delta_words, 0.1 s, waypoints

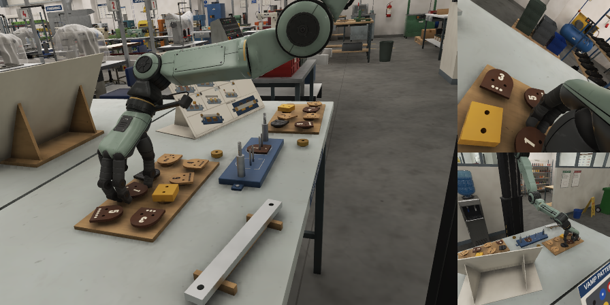R -230 340 667, 0 100 0, -55 0 -84, 52, tips 20 19 148, 31 89 150, 8 92 150, -13 49 79. Base. Camera 368, -3 38 93, 100 7 0

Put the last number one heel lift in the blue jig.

R right 0 ccw 1 close 16t501515498i499495499m500493498r500500497
